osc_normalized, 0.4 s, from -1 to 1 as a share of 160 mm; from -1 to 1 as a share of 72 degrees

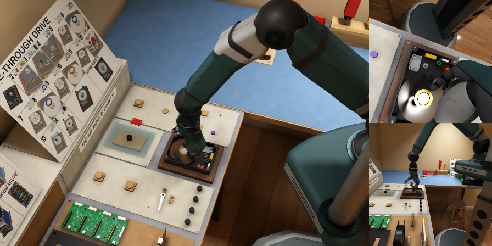R 390 371 73, 54 27 -80, -71 -36 -60, 51, tips 15 1 124, 15 92 126, 6 43 74. Base. Camera -340 606 1145, 59 -19 -79, -31 -95 0

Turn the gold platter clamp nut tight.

[-0.001, 0.003, 0.001, 0.000, 0.000, 0.110, -0.08, 0.000, 0.000, 0.000, 0.001, 0.000, -0.006, 0.000, 0.000, 0.000, 0.000, 0.000, 0.000]
